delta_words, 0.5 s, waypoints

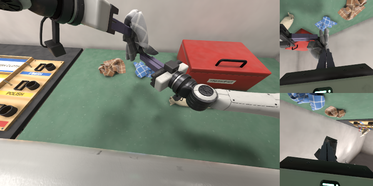R 16 242 357, -60 4 80, -80 -1 -60, 2. L -46 143 357, 47 53 70, -83 0 56, 4. Base. Head 6 54. Camera 1268, 0 81 58, 100 0 0

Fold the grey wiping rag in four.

R right 12 up 2 near 12 tipaway 2 ccw 15 tipleft 1 close 2 L left 14 down 17 near 4 cw 16 close 4 B500500500
